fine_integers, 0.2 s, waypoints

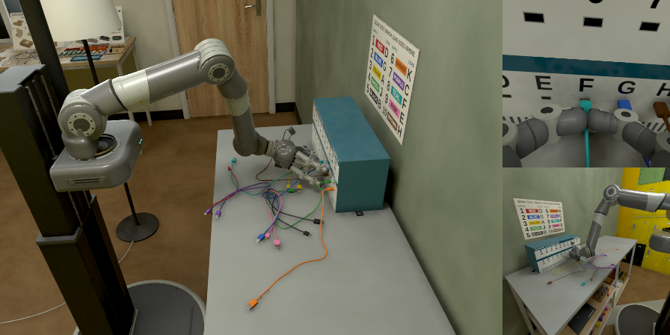R 763 225 73, 94 -3 -35, -2 -100 3, 0, tips 0 -11 157, 30 109 168, 0 9 160, -30 110 168. Base. Camera 509 -1015 893, 0 83 -55, 100 -4 -5
76297,22531,7297,25485,-16,17738,0,0,-1131,15721,3034,10916,16839,0,947,15990,-3034,10985,16813,0,0,0

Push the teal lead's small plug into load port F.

77173,22320,6990,25423,-36,17794,0,0,-787,15666,3034,10899,16870,0,330,15830,-3034,11007,16793,14,1,-3
